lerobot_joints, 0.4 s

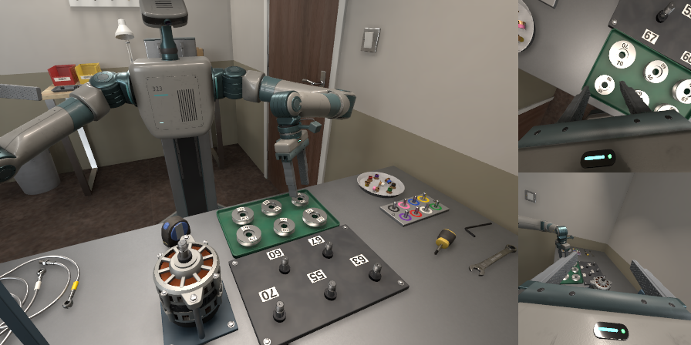R joints 64 40 -12 89 -66 76 -42, 670 -231 418, 28 96 -7, 94 -26 20, 128. L joints 76 60 -67 122 -104 105 103, 545 365 65, 17 16 -97, 71 -70 1, 72. Torso joints 581. Camera 1193 98 523, -84 18 -50, 22 98 -1
{"right_j1.pos": 63.6, "right_j2.pos": 39.8, "right_j3.pos": -11.8, "right_j4.pos": 89.5, "right_j5.pos": -65.7, "right_j6.pos": 75.9, "right_j7.pos": -42.4, "right_grip.pos": 100, "left_j1.pos": 75.6, "left_j2.pos": 59.8, "left_j3.pos": -67.4, "left_j4.pos": 121.7, "left_j5.pos": -104.4, "left_j6.pos": 105.0, "left_j7.pos": 102.5, "left_grip.pos": 57, "t1.pos": 580.7}

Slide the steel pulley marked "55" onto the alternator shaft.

{"right_j1.pos": 63.6, "right_j2.pos": 39.8, "right_j3.pos": -11.8, "right_j4.pos": 89.5, "right_j5.pos": -65.7, "right_j6.pos": 75.9, "right_j7.pos": -42.4, "right_grip.pos": 100, "left_j1.pos": 71.9, "left_j2.pos": 60.1, "left_j3.pos": -68.8, "left_j4.pos": 120.7, "left_j5.pos": -107.8, "left_j6.pos": 101.7, "left_j7.pos": 101.5, "left_grip.pos": 57, "t1.pos": 580.7}
